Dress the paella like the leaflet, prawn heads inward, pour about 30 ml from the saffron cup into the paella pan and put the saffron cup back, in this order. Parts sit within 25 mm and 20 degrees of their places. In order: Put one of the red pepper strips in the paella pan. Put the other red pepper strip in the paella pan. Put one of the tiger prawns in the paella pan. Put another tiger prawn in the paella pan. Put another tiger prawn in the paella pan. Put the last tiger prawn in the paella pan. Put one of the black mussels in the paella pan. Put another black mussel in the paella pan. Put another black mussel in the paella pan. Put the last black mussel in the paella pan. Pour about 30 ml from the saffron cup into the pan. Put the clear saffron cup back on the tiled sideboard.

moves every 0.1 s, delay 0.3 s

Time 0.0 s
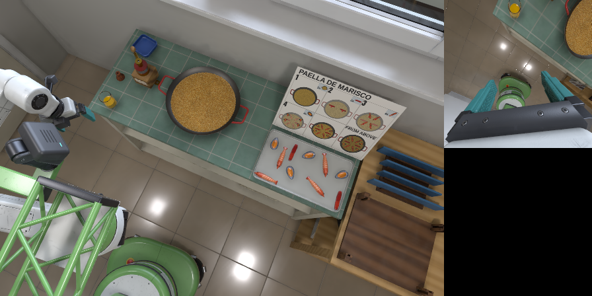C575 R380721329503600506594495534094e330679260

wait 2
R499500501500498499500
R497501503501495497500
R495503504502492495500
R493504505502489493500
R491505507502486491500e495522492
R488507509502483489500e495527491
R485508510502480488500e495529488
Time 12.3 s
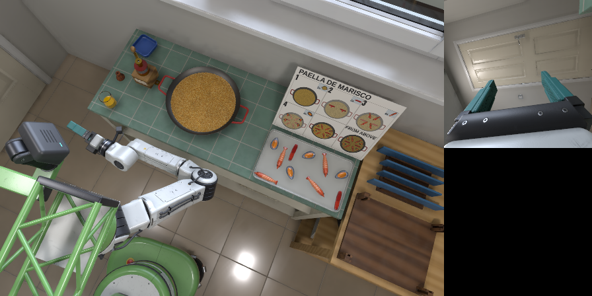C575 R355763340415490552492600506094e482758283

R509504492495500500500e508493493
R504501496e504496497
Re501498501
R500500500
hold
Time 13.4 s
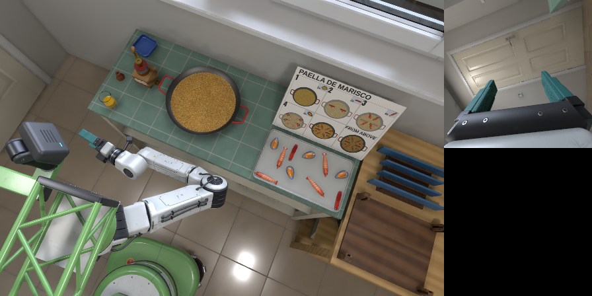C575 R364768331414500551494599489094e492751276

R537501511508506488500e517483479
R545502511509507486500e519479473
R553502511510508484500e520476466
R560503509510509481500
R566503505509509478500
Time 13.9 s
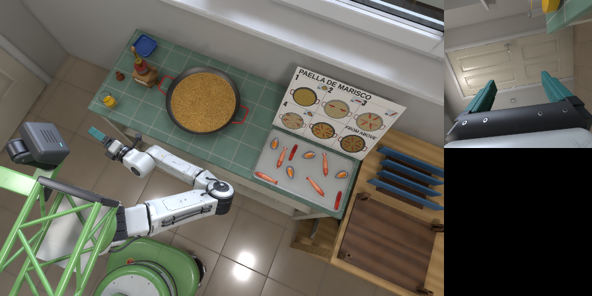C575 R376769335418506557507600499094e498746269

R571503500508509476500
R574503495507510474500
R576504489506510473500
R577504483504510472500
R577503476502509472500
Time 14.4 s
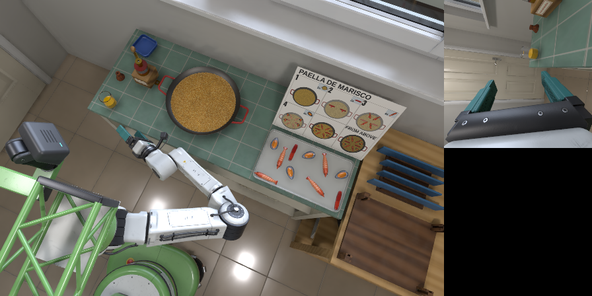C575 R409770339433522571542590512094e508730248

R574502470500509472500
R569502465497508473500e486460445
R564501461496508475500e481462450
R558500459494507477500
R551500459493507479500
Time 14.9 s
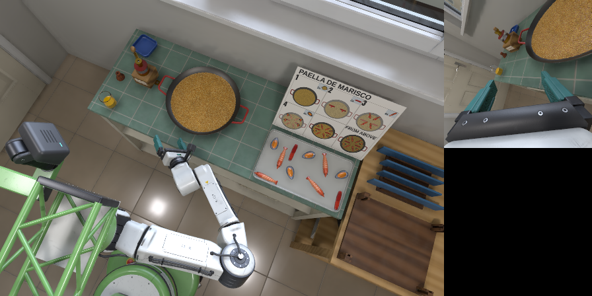C575 R449772329463544582582557507094e508711216

R543498460493506481500
R536498462493505483500
R529498467493504486500
R522498473494503490500
R516498479496502493500
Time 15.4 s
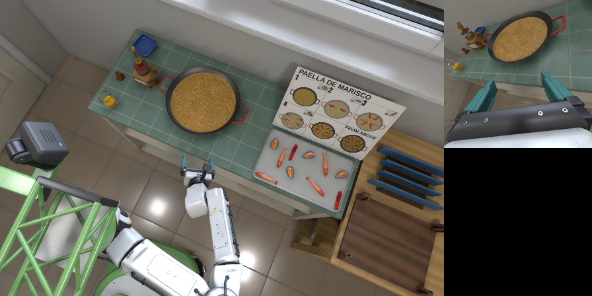C575 R478772309495560580598519491094e497693193

R510499486497502495500
R504500494
hold
R500500500
hold
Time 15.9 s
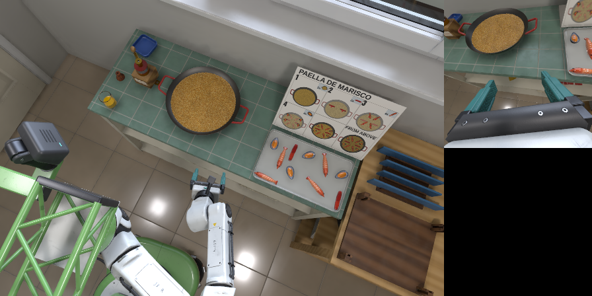C575 R489771295510567574599500486094e489685184

hold
B500499500
B502494500
B506485500
B509476500
B512467501
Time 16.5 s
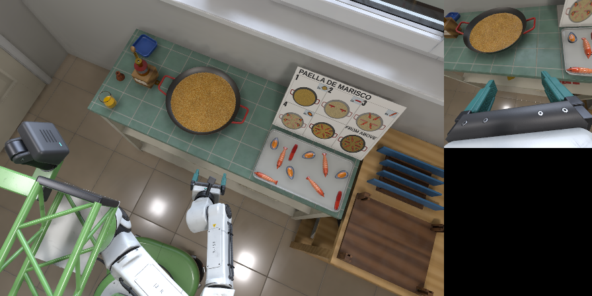C575 R489771295511567573599500485094e489685184

B515459501
B518451500
B520445500
B521441501
B523438501
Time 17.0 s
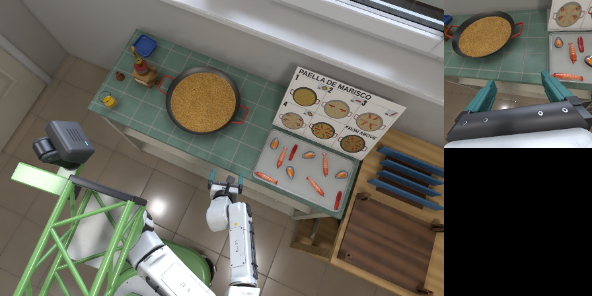C575 R508771296511567573599500485094e505685185

B523437501
B523437501
B522440501
B520444501
B518449500
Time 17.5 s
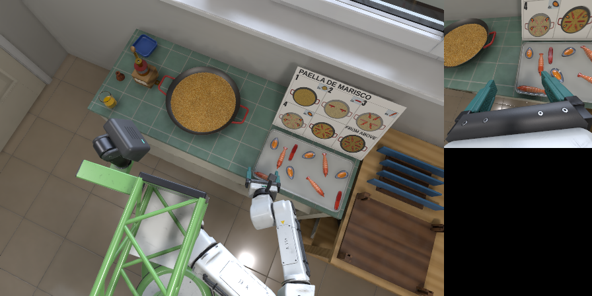C575 R542771298511567573599500486094e539685186

B516456500
B514464501
B510473500
B506483500
hold
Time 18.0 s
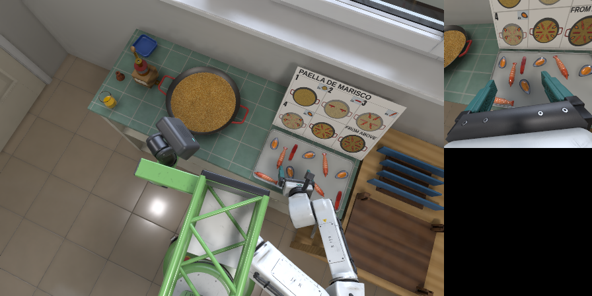C575 R572771299510567573599500486094e570685188

hold
hold
hold
hold
hold
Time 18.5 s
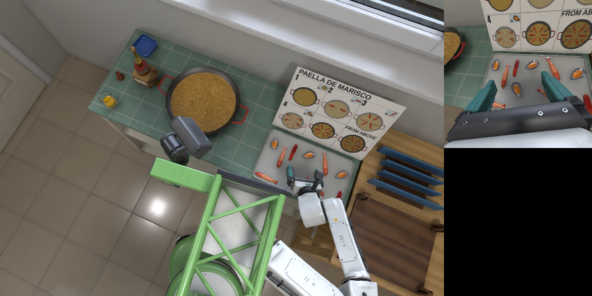C575 R578771299510567573599500486094e578685188

R500501505500501500460 B500500500
R499504511499502500460
R499511518497505501460
R499518522495510501500
R500524524493514502500e513569519
R500526524492515502460
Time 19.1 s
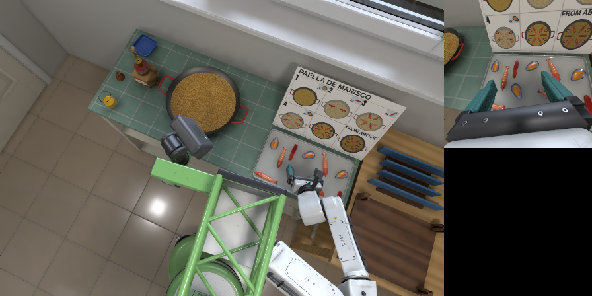C575 R578772301511567573599500485094e579689188

R501526523492515502460
R500523522493513502462
R499515518496509501500
R499508514498505501500
R499503508
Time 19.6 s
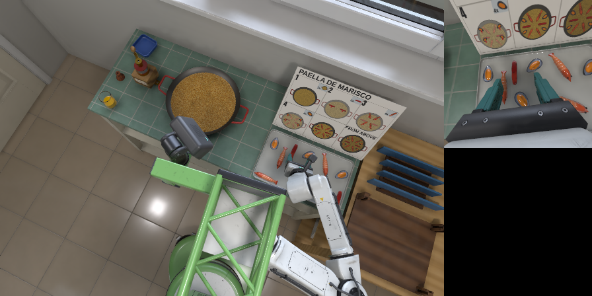C575 R577784313523576561593501463061e585720200

R500501504
R500499501
R500499501
hold
hold
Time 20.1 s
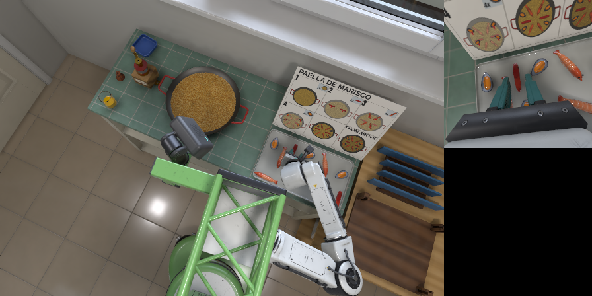C575 R577789320527579555589501455032e588729209

hold
R501503503
R502507507
R504515513
R505520517
R505522515
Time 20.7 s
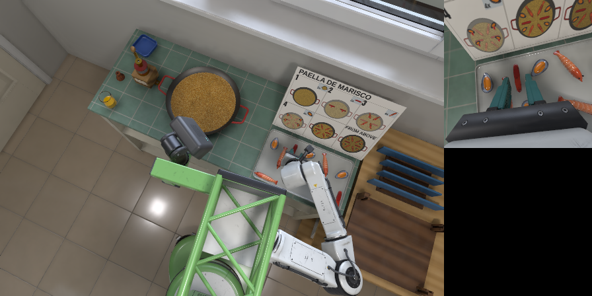C575 R577789320527579555589500455032e588730210

R503519509500500499480
R501514504
R500509502
R500504500
hold
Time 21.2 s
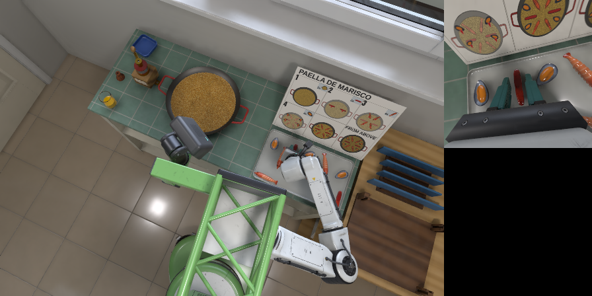C575 R579798327527579555590500456032e588736217

hold
hold
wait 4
R501498499
R501493499
R500483500e507486502
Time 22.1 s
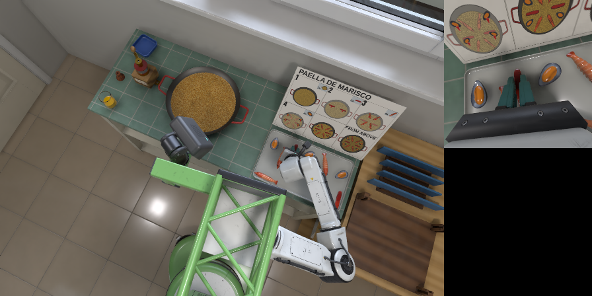C575 R579800328528578556590500456012e588738217

R499477500e508483503
R500484500e505489501
R500494500e501498500
hold
hold
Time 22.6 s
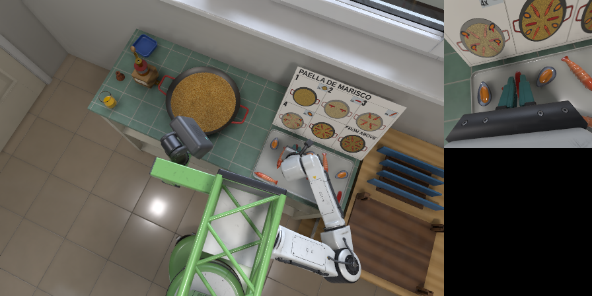C575 R579794327528578555590500456012e590733217

R500498499500500500523
R500496499
R500495498
R499496498
R499497499
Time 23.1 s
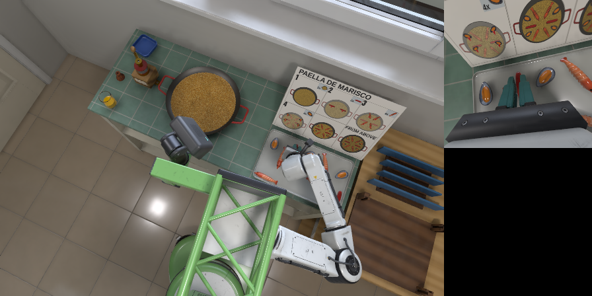C575 R579793327528579555590500455012e590733217

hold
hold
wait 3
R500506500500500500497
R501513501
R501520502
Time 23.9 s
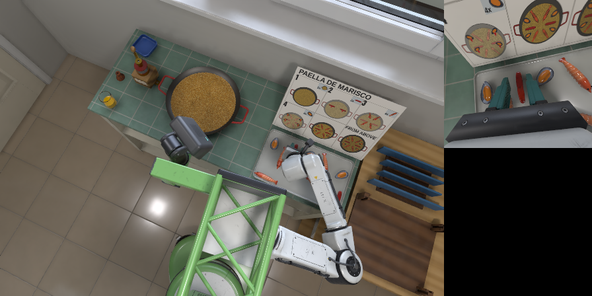C575 R579791327528579555590500455035e590732217

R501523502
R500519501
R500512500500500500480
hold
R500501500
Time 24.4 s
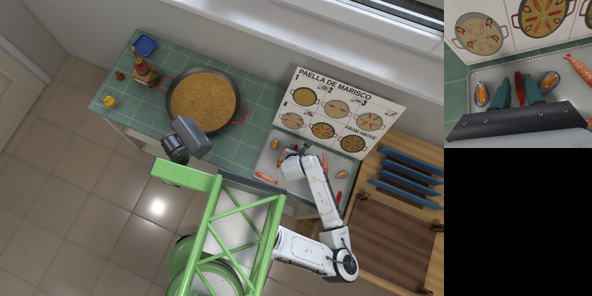C575 R579797327528579555590500455032e589736217

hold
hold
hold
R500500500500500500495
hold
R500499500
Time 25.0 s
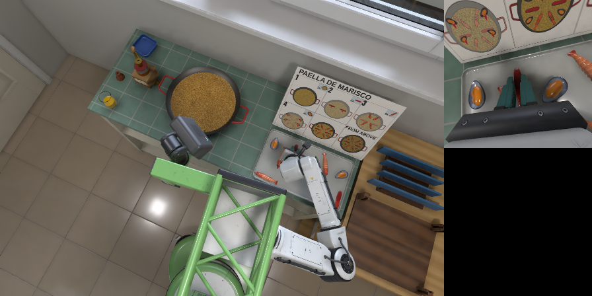C575 R579802328528579555590500456015e588738217

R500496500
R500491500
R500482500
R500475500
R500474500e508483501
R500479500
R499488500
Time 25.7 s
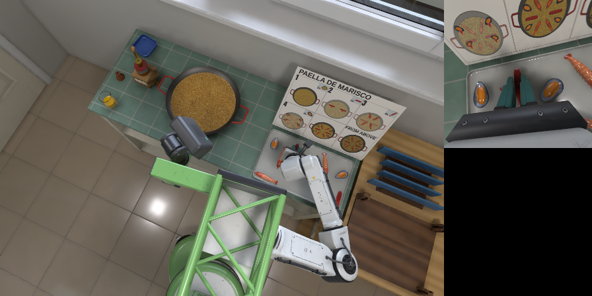C575 R579796328528579555590500456015e589736217

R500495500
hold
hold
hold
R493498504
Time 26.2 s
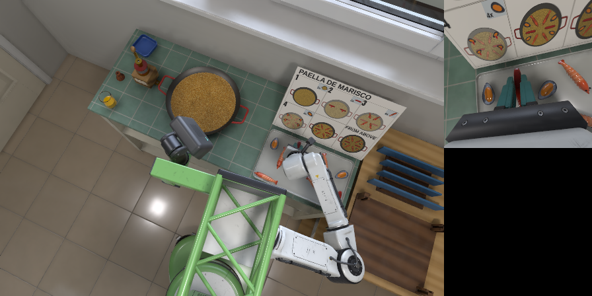C575 R580789328528579555590500456015e591731218

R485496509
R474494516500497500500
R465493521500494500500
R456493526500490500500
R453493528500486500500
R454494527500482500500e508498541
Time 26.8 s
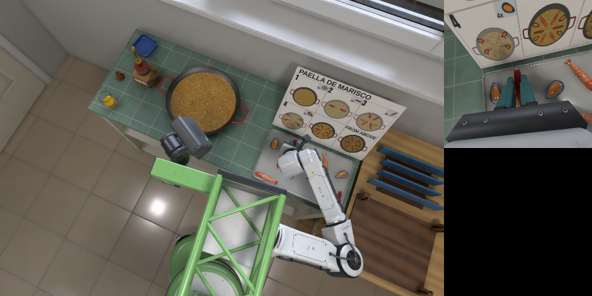C575 R574788331527579556590500457015e592733223

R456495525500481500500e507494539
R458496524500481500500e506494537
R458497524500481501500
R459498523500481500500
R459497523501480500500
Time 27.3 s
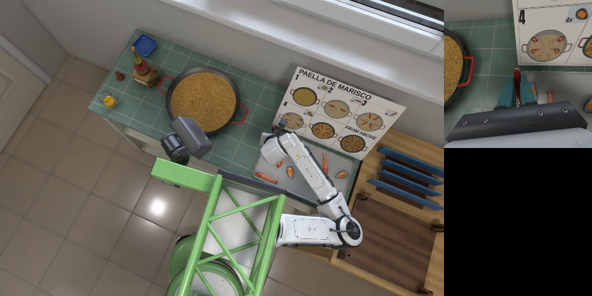C575 R553785343514579560598500478015e595735244

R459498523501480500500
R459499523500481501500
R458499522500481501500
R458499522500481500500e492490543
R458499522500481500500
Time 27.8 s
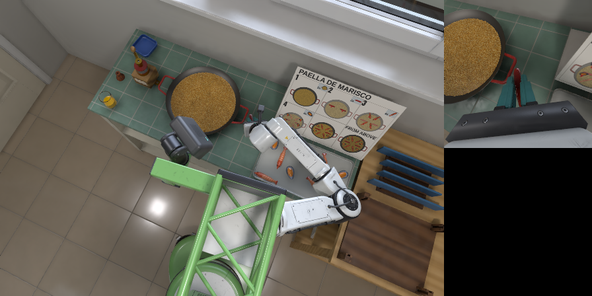C575 R529784357490579561599500517015e595733264

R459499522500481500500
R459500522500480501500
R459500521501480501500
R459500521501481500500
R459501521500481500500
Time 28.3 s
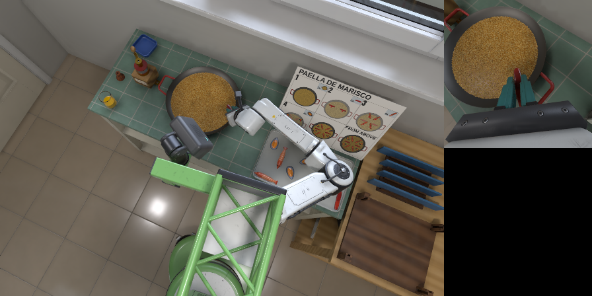C575 R506784368470579553587500549015e589728287

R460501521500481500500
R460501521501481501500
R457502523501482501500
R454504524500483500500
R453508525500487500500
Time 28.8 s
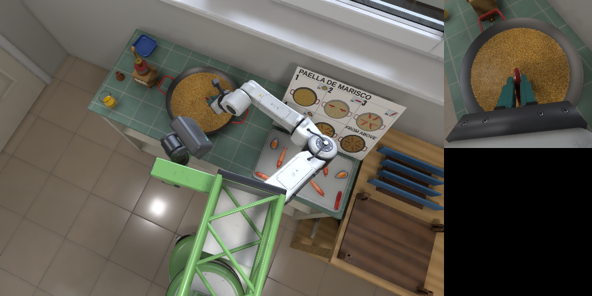C575 R485784379453579539565500576015e578726307

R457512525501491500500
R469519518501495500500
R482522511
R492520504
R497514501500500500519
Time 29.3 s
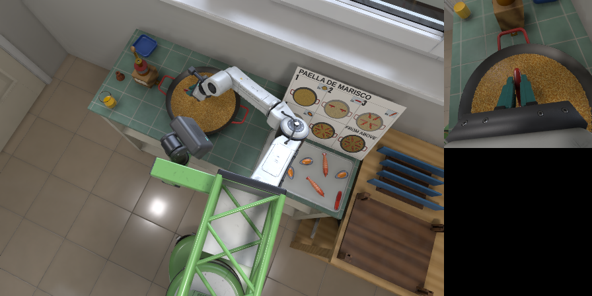C575 R461788392444579525542501591015e556730323

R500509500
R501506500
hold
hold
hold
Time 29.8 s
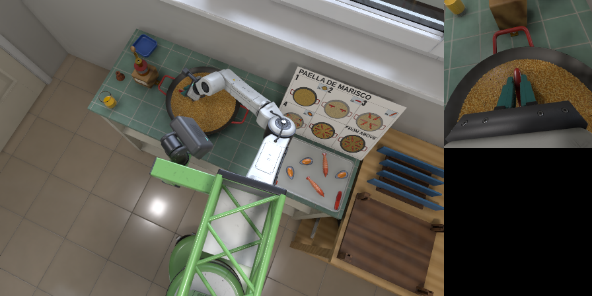C575 R456796394443579525540500592015e549736325

hold
hold
hold
R500492499
R502483498
R510473492500501500500
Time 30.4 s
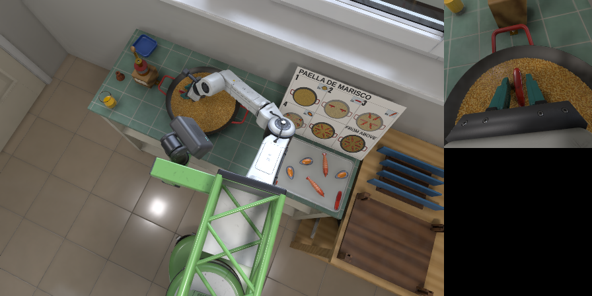C575 R456797394443579525540500591034e549736325

R520470484
R531476475500503500500
R538486468500505500500
R543493465500507500500
R544496465499509500500
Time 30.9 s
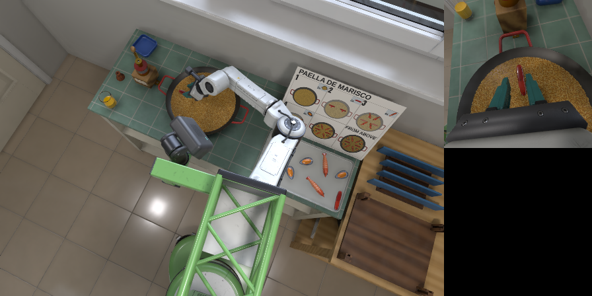C575 R462786390444579526542500591034e556730323

R544499465499511500500
R544500465499513500500
R545500465499514499500e533497452
R545500465499514499500
R544500465499515500500
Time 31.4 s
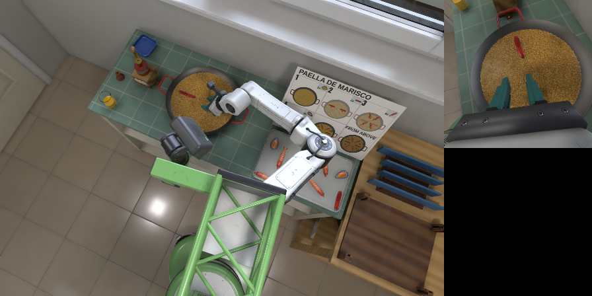C575 R485783372449579535556500583034e578725306

R544500466499515500500
R545501466499515499500
R545501465499515499500
R545501465500515500500
R544501465500515500500
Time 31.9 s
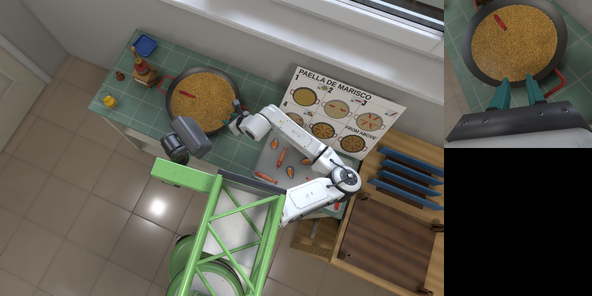C575 R508783355460579546576500565034e594724279

R545501466499515500500
R545501465499514500500
R545501465499514499500
R544501465499515499500
R545501465499515500500
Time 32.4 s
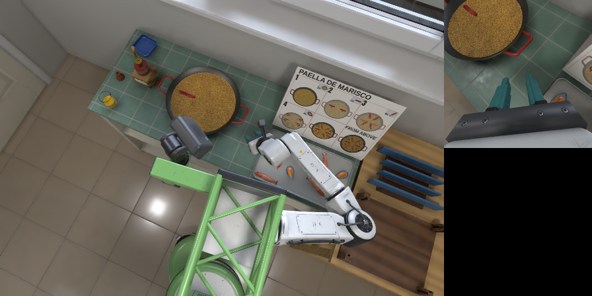C575 R532784337474579555591500542034e599723245

R545502464500515500500e484479444
R545502465500515500500e481480449
R545502465499515500500
R546502465499515500500
R545502464499515500500
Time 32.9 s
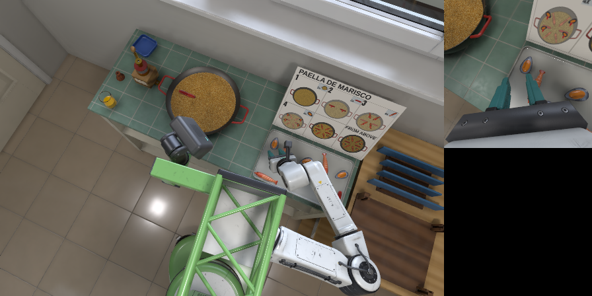C575 R556785318490580559599500517034e594715213

R545502464500515500500
R545503464500515500500
R545504464499514500500
R545504464499513500500e486480483
R545504463500511500500
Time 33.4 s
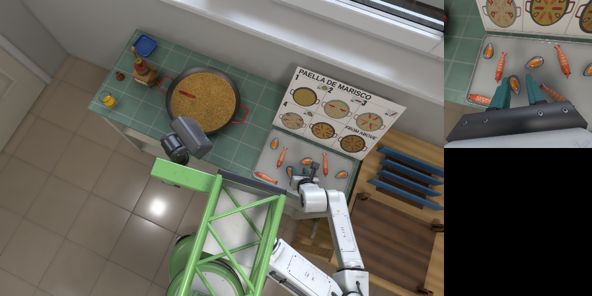C575 R580786300506580559599501489034e582705191

R544504464500509500500
R543505464500507499500
R540505467500505499500e482514483
R532505473500503500500
R523504481
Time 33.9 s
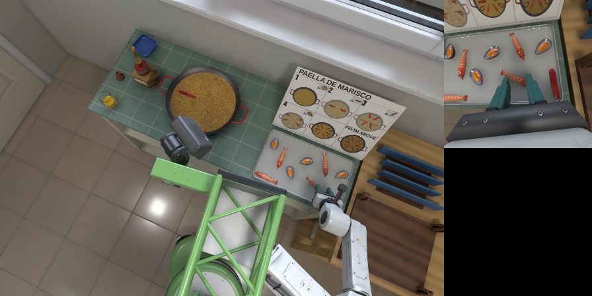C575 R603788281517581556595501470034e574696182

R514503489
R507502495
R502500498
hold
hold
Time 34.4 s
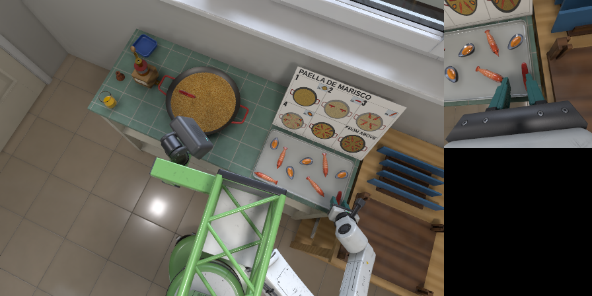C575 R616790271519581555594501466034e567704176

hold
R500500503
R501500505
R501500504
R501499502
hold
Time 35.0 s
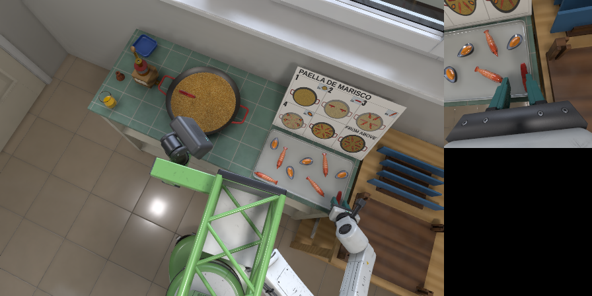C575 R617790271520581555594500466034e567704176

hold
hold
R502503502500501500473
R504506504
R503505504
R501503502
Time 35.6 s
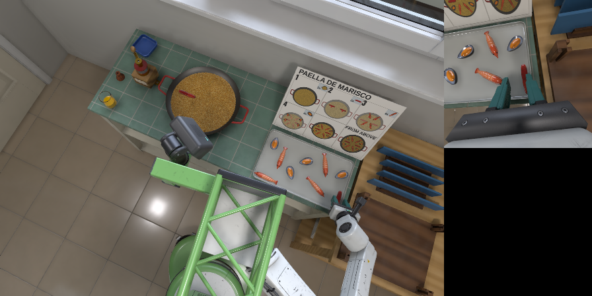C575 R617790272520581555594500466034e568704177

R504509504
R508517507
R508519507
R505515504500500499500
R502510502
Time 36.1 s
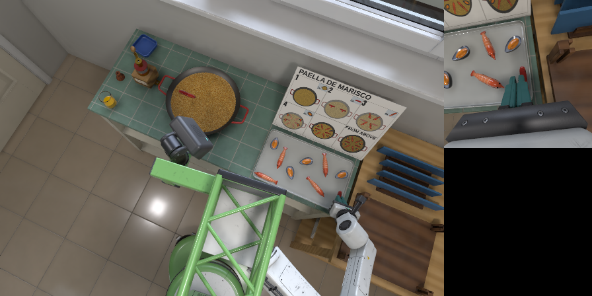C575 R619794274520581555594501465004e570706179

R501507501
R498503503
R495501505
R493501508
R493501508
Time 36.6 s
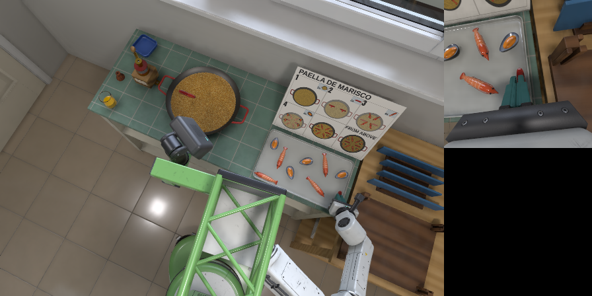C575 R621800276521581555594500465004e573712182

R493501508
R494500507500500501530
R496495502
R499489497500500500500
R502485490
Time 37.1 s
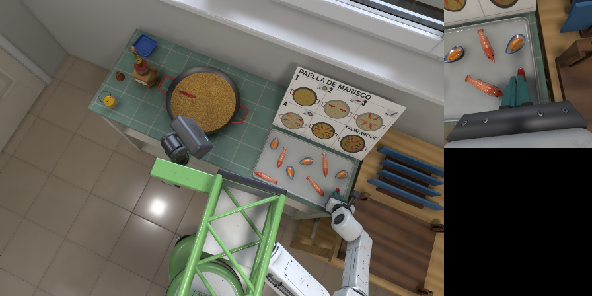C575 R618800280521581555594500465004e575709184

R502485488
R502490490
R501495495
hold
hold
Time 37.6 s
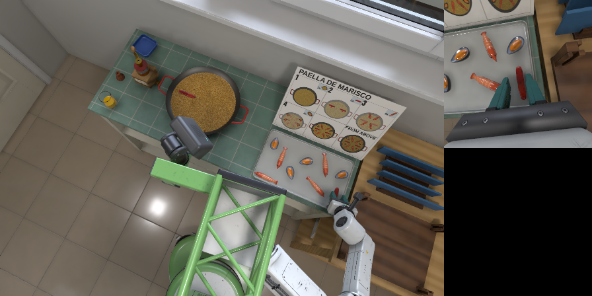C575 R618795277521581555594500465034e573705182

hold
R502504504
R503508509
R504514513500499500500
R504517512500499500478
R503515508
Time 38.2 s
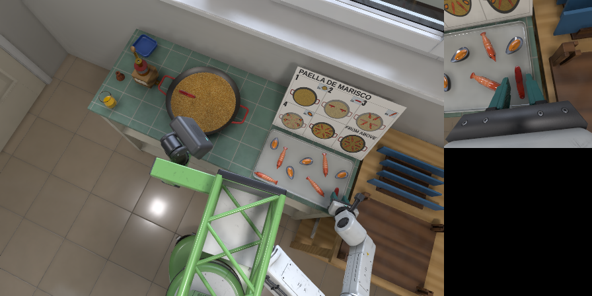C575 R619794276521581555594500465034e572706181

R501510504
hold
hold
hold
R500500500
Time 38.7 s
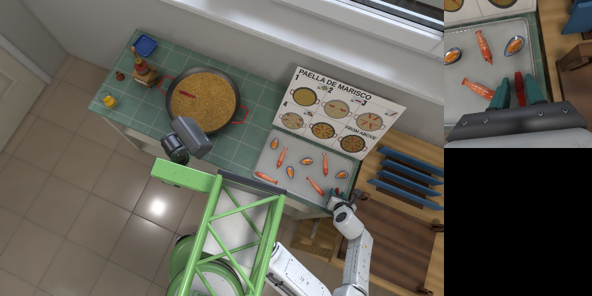C575 R620802281520581555594500466031e576711186

R500500500500500500494
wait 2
R500499500
R500496500
R500491500
R500482500
R500475500
